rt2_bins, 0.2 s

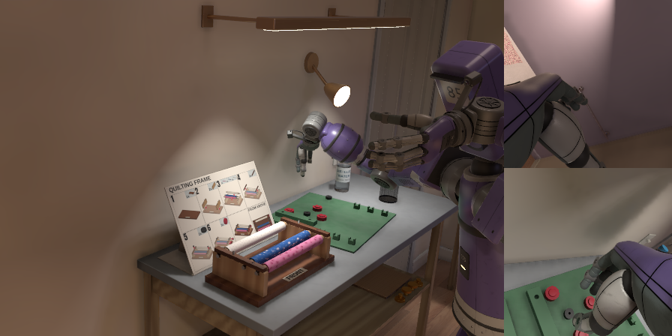R 354 -664 205, 0 1 -100, -2 -100 -1, 34, tips 15 22 124, 24 71 125, 6 71 125, -10 40 66. L 407 301 589, 96 -27 -1, -26 -93 28, 96, tips 15 12 123, 21 -106 124, 4 -106 125, -13 -107 122. Base. Camera 696 1196 805, -8 -95 -30, -100 7 4

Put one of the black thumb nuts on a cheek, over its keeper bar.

0 115 115 104 128 128 147 165 128 128 128 128 128 128 128 128 128 128 128 128 128 128 128 128 128 128 0 128 128 128 128 128 128 128 128 128 128 128 128 128 128 128
